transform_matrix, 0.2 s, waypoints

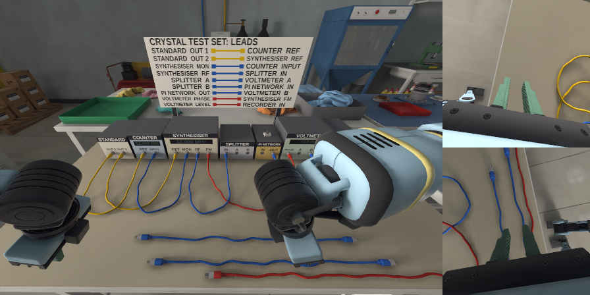R 370 -176 69, 0 -42 -91, -100 0 0, 24. L 368 342 71, 0 42 -91, 100 -1 -1, 24. Base. Head 0 37. Camera 226 0 445, 80 0 -60, 0 -100 0
right matrix: 0.002 -1.000 0.004 0.370 -0.910 -0.004 -0.415 -0.176 0.415 -0.003 -0.910 0.069; gripper: 0.024
left matrix: 0.009 1.000 -0.002 0.368 0.908 -0.007 0.419 0.342 0.419 -0.006 -0.908 0.071; gripper: 0.024
base: 0.000 0.000 0.000
head: -0.002 0.640

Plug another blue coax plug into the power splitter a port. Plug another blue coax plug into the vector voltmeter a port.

right matrix: 0.007 -1.000 0.007 0.371 -0.910 -0.010 -0.415 -0.176 0.415 -0.004 -0.910 0.069
left matrix: 0.012 1.000 0.003 0.369 0.908 -0.012 0.418 0.341 0.418 -0.003 -0.909 0.071
base: 0.000 -0.007 0.000
head: 0.000 0.642
